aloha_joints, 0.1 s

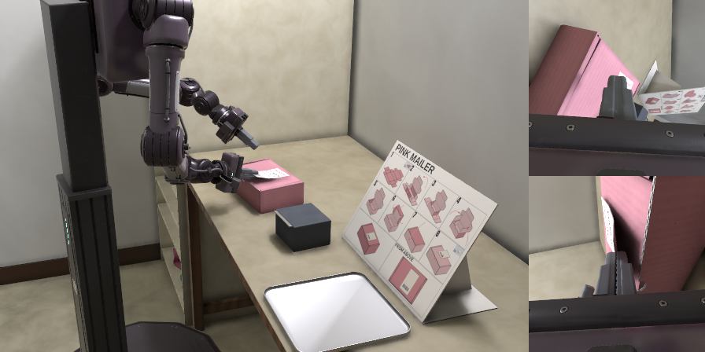R joints -12 18 -61 83 46 3 -71, 385 -15 91, 92 25 -31, -30 -8 -95, 0. L joints -12 25 -9 96 -43 -13 -80, 452 114 131, 51 -64 -58, 35 -45 82, 0. Torso joints 880. Base. Camera -399 -1618 827, 42 82 -38, 89 -46 0
[-0.216, 0.429, -0.152, 1.681, -0.757, -0.226, -1.393, 0.00, -0.213, 0.316, -1.067, 1.455, 0.798, 0.060, -1.235, 0.00, 0.880, 0.000, 0.000, 0.000]

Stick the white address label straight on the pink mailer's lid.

[-0.205, 0.411, -0.175, 1.675, -0.738, -0.243, -1.402, 0.00, -0.212, 0.316, -1.067, 1.455, 0.797, 0.060, -1.234, 0.00, 0.880, 0.000, 0.000, 0.000]
